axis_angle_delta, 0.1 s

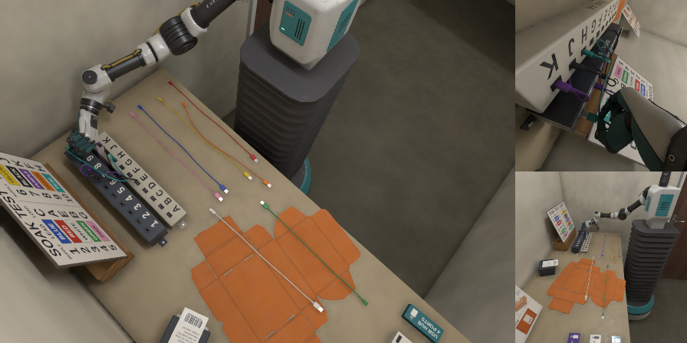R 670 -379 930, 92 -19 -35, 21 98 3, 0, tips 16 38 107, 19 52 109, 7 45 63, -10 43 56, -22 42 51. Base. Camera 784 334 2041, -37 -17 -91, -62 78 11

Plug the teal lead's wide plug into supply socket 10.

position: 0.0 0.0 0.2; rotation: -0.69 0.72 0.01 0.5; thumb: 0.3 0.8 -0.4; index: 0.2 -0.8 -0.5; middle: 0.0 0.0 0.0; ring: 0.1 -0.1 0.0; little: 0.1 0.0 0.0
base: 0.0 0.0 0.0
